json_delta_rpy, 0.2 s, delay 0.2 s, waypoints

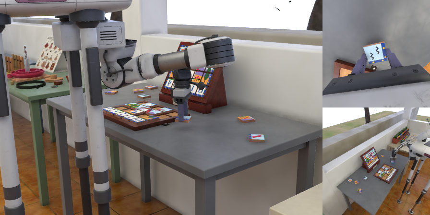R 527 100 52, 0 -1 -100, -63 -77 1, 55. Base. Camera -146 -1365 512, 36 90 -25, 93 -37 -3

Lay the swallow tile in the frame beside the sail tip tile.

{"arm": {"position": {"x": 4.4, "y": 30.8, "z": 17.8}, "rotation": {"roll": 0.0, "pitch": 0.0, "yaw": 9.4}, "grip": 0.47}, "base": {"forward": -0.5, "left": 0.4, "turn_left": 0.0}}
